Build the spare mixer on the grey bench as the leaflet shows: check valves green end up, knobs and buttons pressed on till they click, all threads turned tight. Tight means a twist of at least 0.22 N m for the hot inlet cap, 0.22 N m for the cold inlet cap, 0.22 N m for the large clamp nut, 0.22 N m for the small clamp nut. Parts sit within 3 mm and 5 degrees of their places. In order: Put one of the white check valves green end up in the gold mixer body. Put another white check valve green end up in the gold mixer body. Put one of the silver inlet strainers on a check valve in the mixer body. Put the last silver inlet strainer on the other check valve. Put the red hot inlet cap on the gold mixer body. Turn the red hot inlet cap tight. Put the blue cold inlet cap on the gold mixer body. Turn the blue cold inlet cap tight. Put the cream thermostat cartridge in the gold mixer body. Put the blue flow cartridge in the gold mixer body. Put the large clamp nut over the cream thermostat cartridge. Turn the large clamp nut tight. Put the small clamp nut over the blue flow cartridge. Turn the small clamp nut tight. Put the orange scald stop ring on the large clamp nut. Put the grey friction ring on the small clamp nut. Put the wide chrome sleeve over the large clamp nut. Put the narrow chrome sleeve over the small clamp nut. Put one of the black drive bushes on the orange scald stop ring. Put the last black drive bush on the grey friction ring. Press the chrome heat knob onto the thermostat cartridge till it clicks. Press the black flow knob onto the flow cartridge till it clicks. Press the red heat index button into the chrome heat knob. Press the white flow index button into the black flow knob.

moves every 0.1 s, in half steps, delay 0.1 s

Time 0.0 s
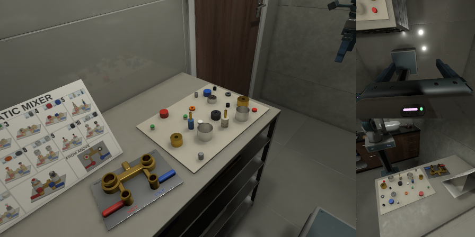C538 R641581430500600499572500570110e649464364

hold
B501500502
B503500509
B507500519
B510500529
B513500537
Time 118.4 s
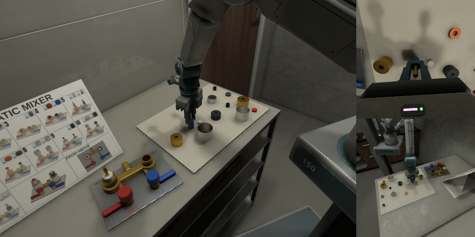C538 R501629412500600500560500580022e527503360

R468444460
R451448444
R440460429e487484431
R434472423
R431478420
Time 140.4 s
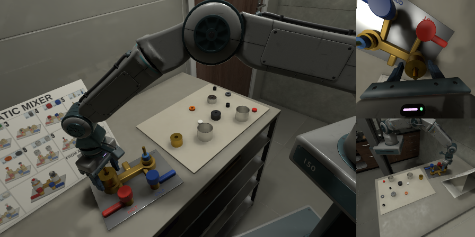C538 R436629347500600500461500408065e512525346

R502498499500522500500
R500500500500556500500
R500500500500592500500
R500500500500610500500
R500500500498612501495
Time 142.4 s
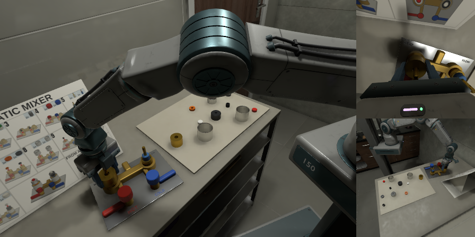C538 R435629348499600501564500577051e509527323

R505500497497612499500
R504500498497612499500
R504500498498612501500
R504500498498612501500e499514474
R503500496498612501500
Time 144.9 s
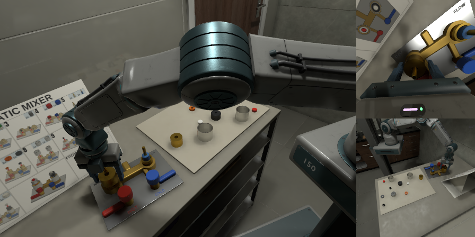C538 R436629347500600500599500515065e509529319

R500500500500388500500
R500498500501388502500e501490517
R500498500501388502500
R500498500500388500500
R500500500502388499500
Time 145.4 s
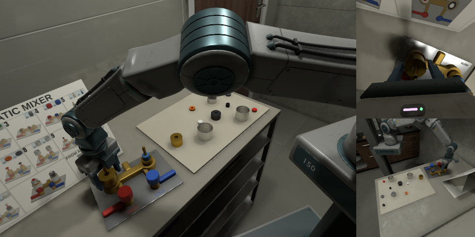C538 R436629347500600500539500592065e509526324

R500500500502388499500
R502500499501388502500
R501500502501388502500
R500500500500388500500
R499500498502388499500
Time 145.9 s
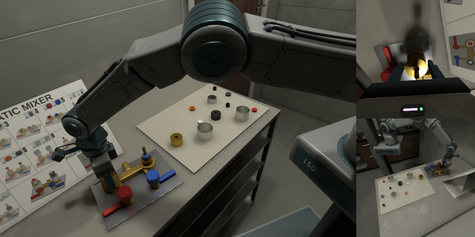C538 R436629348500600500442500582065e510524331

R500500500500390500500
R500498500501390502500
R500498500501388502500
R500498500501388502500
R500500500502388499500e503504521
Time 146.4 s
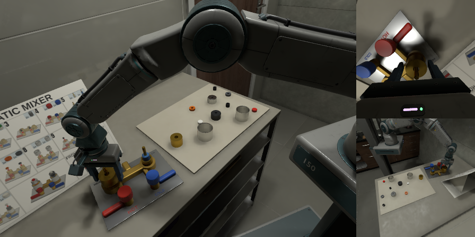C538 R436629347500600500400500494065e511524339

R500502500502388499500
R500500500500388500500
R501498502500396500500
R501498502501434502500
R499500498501474502500
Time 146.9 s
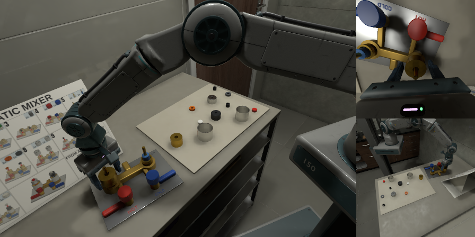C538 R436629348500600500451500413065e512525345

R499500498500496500500
hold
hold
R500500500500508500483
R500500500500522500500
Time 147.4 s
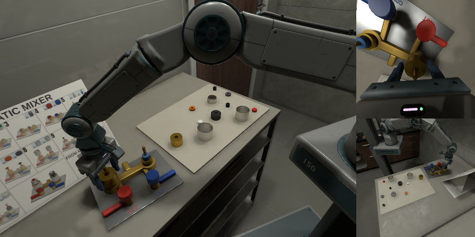C538 R436629347500600500461500408065e512525346

R500500500500556500500
R500500500498590501500
R500500500498610501500
R500500500499612498495
R500500500499612498500
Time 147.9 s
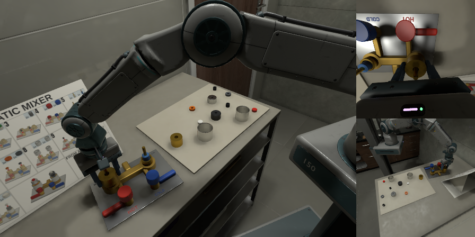C538 R436629347500600500417500445051e511524342

R503500501500612500500
R503500501500612500500e495498467
R503500501500612500500
R503500501500612500500
R503500501499612498500
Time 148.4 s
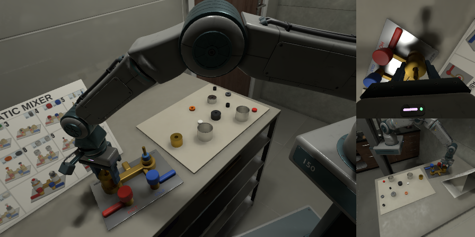C538 R435629347500600500409500542051e510524334

R504500500499612498500
R504500500499612498500
R504500500497612499500
R504500500497612499500
R506500499499612498500
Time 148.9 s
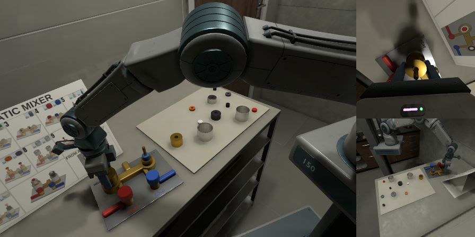C538 R435629347499600500488500599051e510525328

R506500499499612498500
R505500497497612499500
R505500497497612499500
R505500497497612499500e496514473
R504500498497612499500
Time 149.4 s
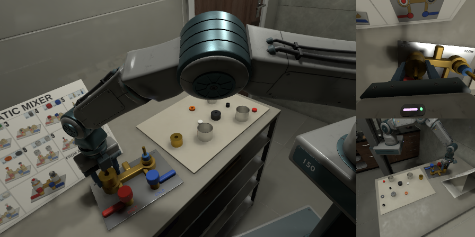C538 R435629348499600501578500563051e509527322

R504500498497612499500
R504500498497612499500
R504500498497612499500
R504500498497612499500
R504500498497612499500
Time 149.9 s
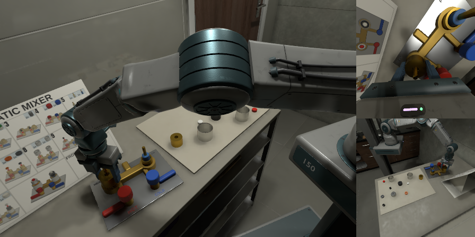C538 R436629348500600500594500467051e508531316

R504500498499610498500
R502500499499596498500
R502500499499580498500
R502500499499560498500e499512489
R502500499499544498500
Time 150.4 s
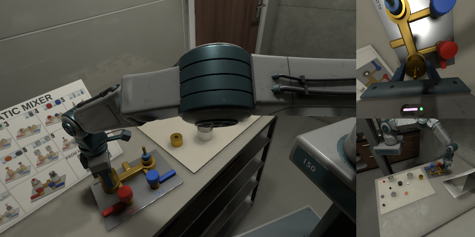C538 R436629347500600500532500405051e508534312

R502500499500524500500
hold
hold
R502500499500492500514
R502500499500478500500
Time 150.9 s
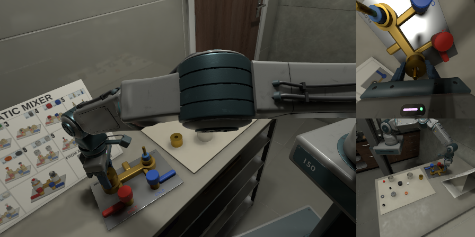C538 R436629347500600500512500401051e508535311

R500500500500442500500
R501500502500408500500
R500498500500390500500
R500498500501388502500e501488511
R500500500501388502500
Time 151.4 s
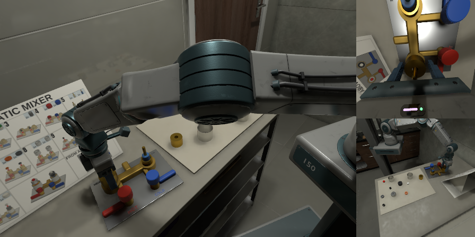C538 R436629347500600500565500424065e508532314

R500500500500388500500
R500498500502386499500
R500500500502386499500
R499500498500388500500
R500500500500388500500
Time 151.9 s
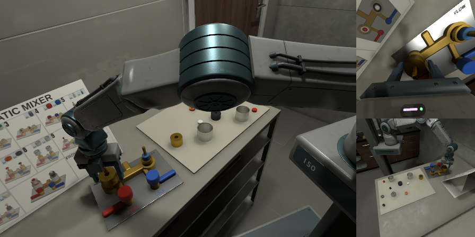C538 R436629347500600500599500516065e509529318

R501498502501388502500
R500500500501388502500
R500498500500388500500
R500498500500386500500
R500500500500386500500
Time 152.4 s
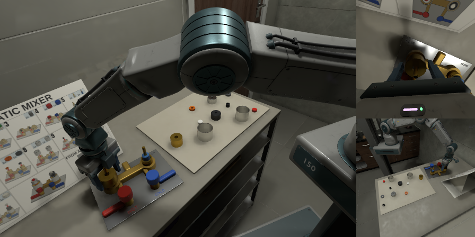C538 R436629347500600500538500592065e509526325

R502500499503388501500e499496516
R500500500503388501500
R499500498500388500500
R501500502500388500500
R501498502501388502500
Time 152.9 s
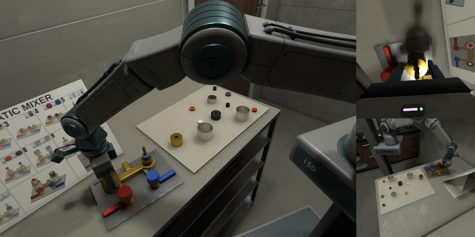C538 R436629347500600500441500580065e510525331

R500498500501386502500
R499500498502394499500
R500502500502434499500
R500500500500474500500
hold
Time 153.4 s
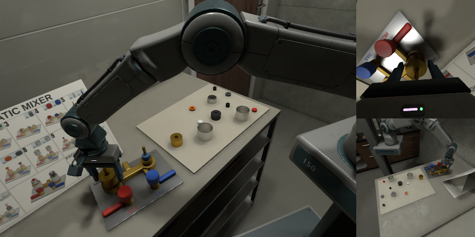C538 R436629347500600500400500504065e511524337

hold
R500500500500510500481
R500500500500522500500
R500498500500554500500
R502500499500586500500
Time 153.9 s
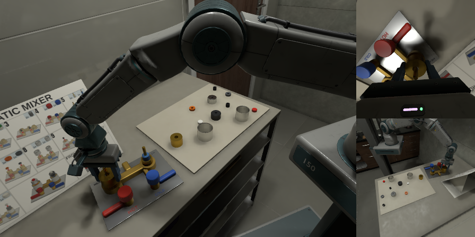C538 R436629347500600500400500509051e511524337

R502500499500602500500
R502500499500604500500
R502500499498606501490
R502500499498606501500
R503500501497606499500e497506470
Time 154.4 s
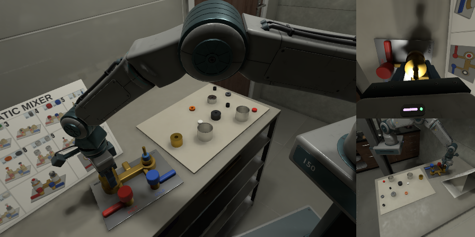C538 R436629347500600500441500581051e510525331

R504500498499606498500
R504500498499606498500
R504500498497606499500
R504500498497606499500
R504500498497602499500
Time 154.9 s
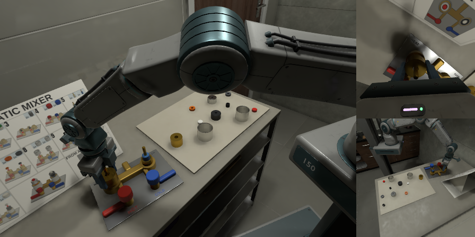C538 R435629348500600501531499595051e509526324

R504500498497592499500
R504500498497580499500
R504500498497566499500
R502500499498550501500
R501500502498530501500
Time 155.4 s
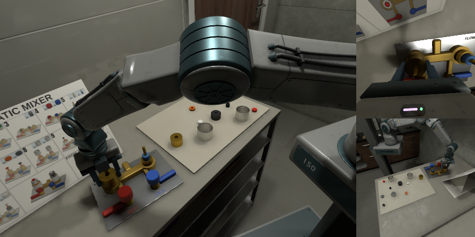C538 R436629347501600501587499549051e509528320

hold
hold
R501500502500504500513
hold
hold
